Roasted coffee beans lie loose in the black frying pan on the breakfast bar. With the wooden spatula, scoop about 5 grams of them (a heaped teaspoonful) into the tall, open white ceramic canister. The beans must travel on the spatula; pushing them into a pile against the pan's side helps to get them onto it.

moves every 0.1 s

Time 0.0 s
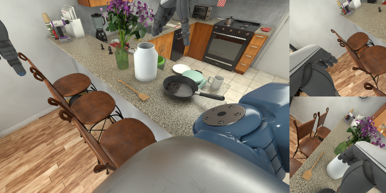C544 R526547392500600499429501570136t521485675i530648677m506649678r482650673l460647646e640505313 L390551346499600500571500430136t521515675i530351677m506351678r482350673l460353646e351517232

R500499498 L500499498
Ri499500500m500497500
Ri497500500m500473498r500485502l500497502
Ri494500500m501437479r501441491l502469509
Ri493500499m502422446r502416458l509424494
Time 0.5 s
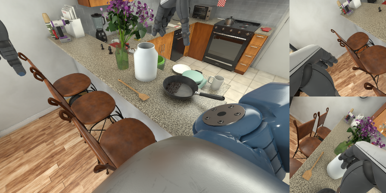C544 R526547392500600499429501570128t521485675i527648677m506619674r482629674l460639650e640505313 L390551346499600500571500430136t521515675i530351677m506351678r482350673l460353646e351517232

Rm503443438r503427424l511413455
Rm502475455r501465432l506443432
Rm501495482r501493463l502483450
Rm500498491l501500480
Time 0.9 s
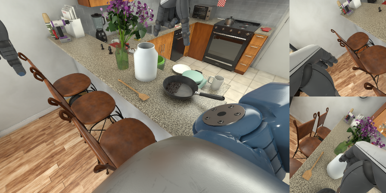C544 R526547392501600499429501570097t521484675i522643678m509562612r485556596l469554590e640505313 L390551346499600500571500430136t521515675i530351677m506351678r482350673l460353646e351517232

Ri499501500m500500493r501501497l501501493
R499500498500501500500t500503501i499498500m500500495l501501495
R496503499500503500500t500507501i500494500
R491510502500507500500t500510501i500491500
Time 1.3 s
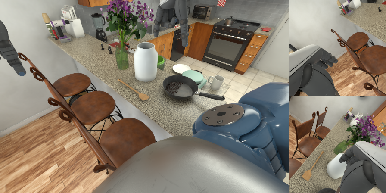C544 R524548393501600499431501572089t522489676i521638678m508562606r486557593l470555585e639504313 L390551347499600500571500430136t521515675i530351677m506351678r482350673l460353646e351517232

R485517504500512500500t500511501i500490500
R480523506501516500500t500510500i500490500e482478513
R476526507501519500500t500511500i500490500e477475518
R474529508501521501500t500511500i500490500e472475525
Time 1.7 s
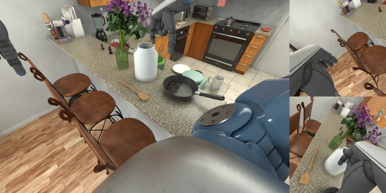C544 R516558396501600498450502587069t522503677i521626678m508562606r486557593l470555585e633495317 L390551347499600500571500430136t521515675i530351677m506351678r482350673l460353646e351517232

R473531509501522501500t500511500i500490500e472488540
R473532509501522501500t500511500i500489500e474508555
R476528509501519501500t500511500i500489494e477519557 L501499498
R480524507501516500500t500509499i500489488e477521552
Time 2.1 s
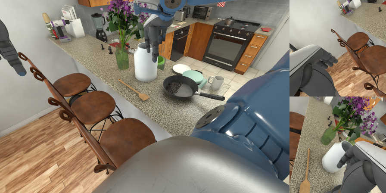C544 R506571401500600499477501597049t522516677i522611675m508562606r486557593l470555585e623495335 L391551346499600500571500430136t521515675i530351677m506351678r482350673l460353646e351517232

R482520505501514500500t500509494i501490482e476519546
R483519504501514500500t500510486i502491484e474516542
R483517504501514500500t501509483i502491490e473509537
R484518504500513500500t500503491i502490497
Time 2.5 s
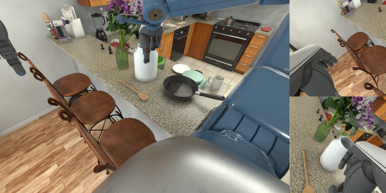C544 R499579403500600500498500600030t523529662i524598657m508562606r486557593l470555585e613501351 L391550346499600500571500430136t521515675i530351677m506351678r482350673l460353646e351517232

R484518505500512500500t501503492i501494500
R483519505500513500500t501505494i501495500
R482520505501514501500t501509494i500495499
R481522506501515501500t501511497
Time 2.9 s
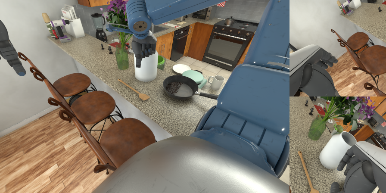C544 R492588406500600500517500599020t523535655i525591657m509562605r486557593l470555585e597493358 L391551346499600500571500430136t521515675i530351677m506351678r482350673l460353646e351517232

R480524507500516501500t501509499i500497500
R478526508500518500500t501504500i500498500
R477529508500519500500
R475532509501520500500t500501500
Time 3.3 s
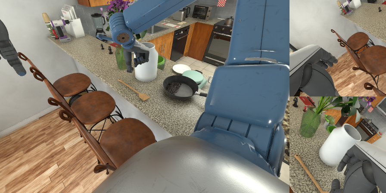C544 R483600410501600499543500591013t524541655i525590657m509562605r486557593l470555585e573487366 L391551346499600500571500430136t521515675i530351677m506351678r482350673l460353646e352517232

R475537510501521501500t500503500
R476540511500520501500t500502499i501496499m500500499l500500499
R480542511500518501500t501507497i502490496m500500496r500500497l501500496
R487542511500514500500t500499500i500499500m500500501r500500501l500500499e460532523
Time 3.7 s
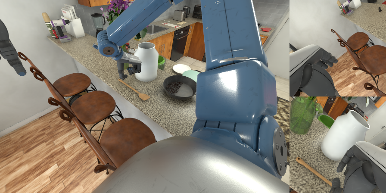C544 R474617415501600500566500575005t525546653i526584655m509561603r486557592l470555583e548490374 L391551346499600500571500430136t521515675i530351677m506351678r482350673l460353646e352516232

R496543509501508500500t500500501i499503501r500500501e486548529
R504540507501504501500l500500502e501548526
R508534506e501534517
R507524503
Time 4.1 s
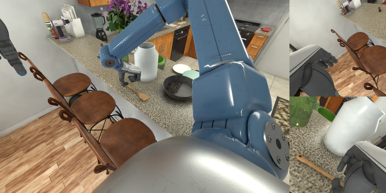C544 R475634419501600500570500571009t525545655i525589657m509561606r486557594l469555585e545507382 L391551346499600500571500430136t521515675i530351677m506351678r482350673l460353646e352516231

R504514501
R501506499 L498499496
hold
hold
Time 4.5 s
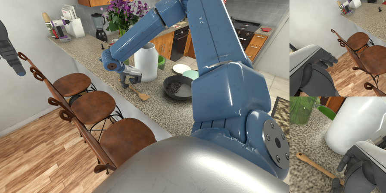C544 R475637419500600500570500571009t525545655i525589657m509561606r486557594l469555585e545509384 L391551346499600500571500430136t521515675i530351677m506351678r482350673l460353646e352517232

hold
hold
hold
R500498498
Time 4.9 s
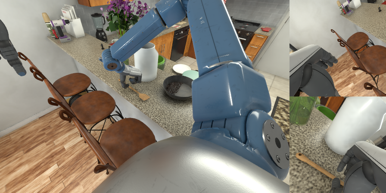C544 R475637419500600500570500571009t525545655i525589657m509561606r486557594l469555585e545509384 L391551346499600500571500430136t521515675i530351677m506351678r482350673l460353646e352516232

R500497497
hold
R500497497
hold
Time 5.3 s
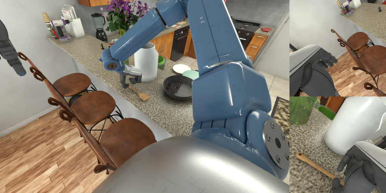C544 R475636419500600500570500571009t525545655i525589657m509561606r486557594l469555585e545509384 L391551346499600500571500430136t521515675i530351677m506351678r482350673l460353646e352516232

hold
R502502500
R502506501
R503511501
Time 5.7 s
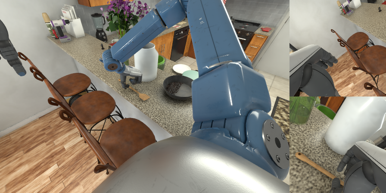C544 R476638420500600500570500571009t525544655i525589657m509561606r486557594l469555585e545509384 L391551346499600500571500430136t521515675i530351677m506351678r482350673l460353646e352516232

R503515501
R502516500
R501514499
R500510499
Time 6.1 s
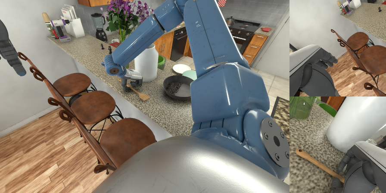C544 R476644420500600501570499571009t525545654i525588655m509561606r486557594l469555585e543512385 L391551346499600500571500430136t521515675i530351677m506351678r482350673l460353646e352517232

R500508498
R501509498
hold
Ri500500503
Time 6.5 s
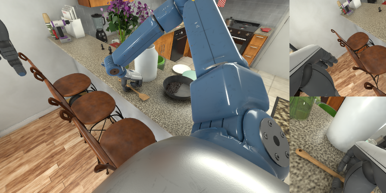C544 R476644421500600501570499571009t525545653i525589655m509561606r486557594l469555585e542513387 L391551346499600500571500430136t521515675i530351677m506351678r482350673l460353646e352517233

Rt500499502
R501507498
R500503498t500501502i499502503m500500499
R500500498t500505499i500498500m500500497r500500498l501500498
R500500498t501510497i501493498m500499495r500500496l501501496
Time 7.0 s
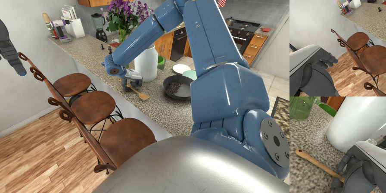C544 R476644421500600501570499571008t525545654i525589656m509561605r486557593l470555584e542513386 L391551346499600500571500430136t521515675i530351677m506351678r482350673l460353646e352517232

R500499498t501513494i502489495r500500496
R500495497t501511496i502490496m500500495r500500496l501501496
R501489497t500508498i501493498m500500495r500500496l501501496
R501485497501497498500t501507498i501493498r500500496
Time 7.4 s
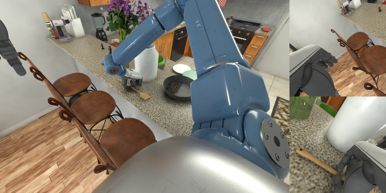C544 R477643420500600500570500571000t525554652i526582653m509561598r486557588l470557579e543512385 L391551346499600500571500430136t521515675i530351677m506351678r482350673l460353646e352516231

R501484497502493496500t501508497i501492497m500500496r500501496l500501497
R501485497504488494500t501509496i501490496m500500496r500501496l500501497
R501486497507484492500t501510496m500500496r500501496l500501497e491492497
R500486496509481491500m500501496r500501496l500501497e497500500
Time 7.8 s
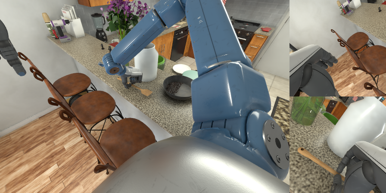C544 R477637420507600506558491581000t525555653i526581655m509561593r486558583l470558575e543507383 L391551346499600500571500430136t521515675i530351677m506351678r482350673l460353646e352516232

R501486496510480491500t501511495i502489495l500501497e500502501
R503487496511478491500m500502498r499502498l500501498e501498499
R505487496511477492500e503491496
R509487495509476494500t501512495i502488495m500502498r499502499e514490494
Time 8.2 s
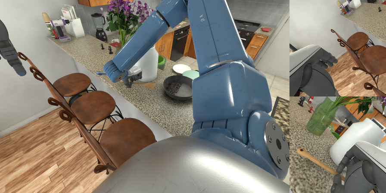C544 R479632420515596524528472592000t525555653i526581655m509563590r486560580l469559572e545505382 L391551346500600500571500430136t521515675i530351677m506351678r482350673l460353646e352516232

R513486496507475495500e525487492
R518485496504474496500e535481487
R522485497502474496500e547483484
R523486497500476497500e555489482
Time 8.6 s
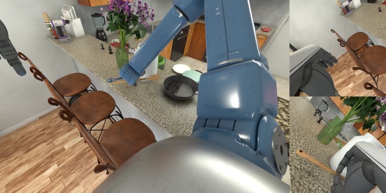C544 R485626420510593535490466593000t524555654i526581656m509564589r485560580l469559572e560498377 L391551346500600500571500430136t521515675i530351677m506351678r482350673l460353646e352516232

R522488497498479497500e551489480
R522488497497480496500e536477474
R523487497496480495500e527469469
R526487498495480494500e526470466
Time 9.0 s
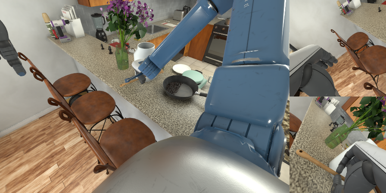C544 R493622420505594534460471587000t524555654i526581656m509564589r485560580l469559572e578489366 L391551346499600500571500430136t521515675i530351677m506351678r482350673l460353646e351517232

R529487497494479493500
R534486495493478492500
R538486492493476493500
R540486490493475495500
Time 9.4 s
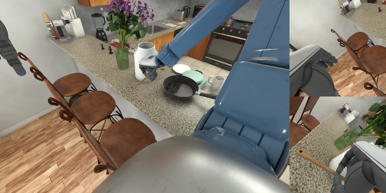C544 R505618419506596528435482574000t524555654i526581656m509564589r485561580l469559572e592478349 L391551346500600500571500430136t521515675i530351677m506351678r482350673l460353646e352517232

R541489486493476498500
R540490484493477499500
R540493480491478501500
R540493478490478503500
